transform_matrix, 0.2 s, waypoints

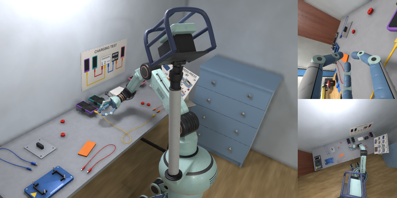R 528 50 111, 17 94 -29, -12 -27 -95, 24, tips 0 -20 146, 17 10 146, -17 11 147. Base. Camera -420 1078 1072, 43 -74 -51, -82 -56 11
matrix: 0.978 -0.123 0.171 0.528 -0.199 -0.270 0.942 0.050 -0.069 -0.955 -0.289 0.111; gripper: 0.024; thumb: 0.000 -0.020 0.146; index: 0.017 0.010 0.146; middle: -0.017 0.011 0.147
base: 0.000 0.000 0.000

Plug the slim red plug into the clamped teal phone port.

matrix: 1.000 -0.015 -0.018 0.502 0.009 -0.459 0.888 0.106 -0.021 -0.888 -0.459 0.101; index: 0.016 0.010 0.146; middle: -0.017 0.010 0.147
base: 0.000 0.001 0.000
